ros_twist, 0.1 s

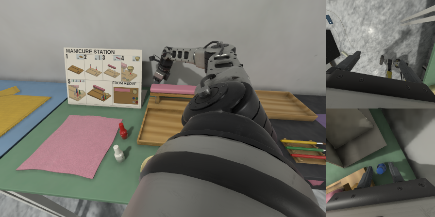R 396 -677 846, 39 3 -92, 7 -100 0, 46. L 469 323 997, 0 0 -100, 0 -100 0, 110. Base. Head -66 40. Camera 75 -77 1244, 32 -70 -64, -91 -41 0

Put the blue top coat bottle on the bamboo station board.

right_twist: {linear: {x: 0.000, y: 0.000, z: 0.000}, angular: {x: 0.00, y: 0.00, z: 0.00}}
right_gripper: {position: 0.010}
left_twist: {linear: {x: 0.000, y: 0.000, z: 0.000}, angular: {x: 0.00, y: 0.00, z: 0.00}}
left_gripper: {position: 0.110}
cmd_vel: {linear: {x: 0.000, y: 0.000}, angular: {z: 0.00}}
head: {pan: 0.00, tilt: 0.00}
